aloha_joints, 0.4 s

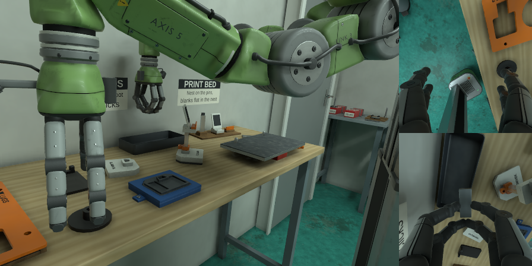R joints -14 39 33 26 138 122 -28, 647 -52 158, -1 0 -100, -100 -1 1, 15, tips 18 -15 146, 18 16 145, -18 5 142, -18 -5 142. L joints 50 -26 81 57 122 146 -144, 327 493 164, 0 1 -100, 82 -58 0, 126, tips 18 74 147, 18 -74 147, -18 -74 147, -18 74 147. Torso joints 826. Base. Camera 53 697 318, 44 -86 -24, -88 -47 7
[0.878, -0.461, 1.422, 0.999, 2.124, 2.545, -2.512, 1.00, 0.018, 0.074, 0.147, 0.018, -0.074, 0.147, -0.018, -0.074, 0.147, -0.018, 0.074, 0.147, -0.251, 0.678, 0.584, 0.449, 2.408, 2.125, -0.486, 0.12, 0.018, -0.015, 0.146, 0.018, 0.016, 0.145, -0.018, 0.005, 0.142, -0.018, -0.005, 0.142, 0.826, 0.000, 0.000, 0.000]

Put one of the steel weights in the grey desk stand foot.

[0.878, -0.463, 1.424, 0.999, 2.123, 2.546, -2.512, 1.00, 0.018, 0.074, 0.147, 0.018, -0.074, 0.147, -0.018, -0.074, 0.147, -0.018, 0.074, 0.147, -0.413, 0.542, 0.666, 0.496, 2.431, 2.094, -0.720, 0.00, 0.018, 0.011, 0.132, 0.018, -0.021, 0.124, -0.018, -0.020, 0.126, -0.018, 0.020, 0.126, 0.826, 0.000, 0.000, 0.000]
